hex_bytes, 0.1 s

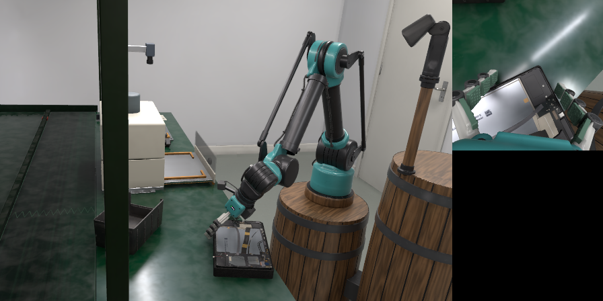R 31 666 1114, -41 86 29, 58 0 82, 116. Camera 680, 3 34 94, 100 -8 0

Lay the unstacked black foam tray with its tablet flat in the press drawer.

76D80F7A97C27FB843000
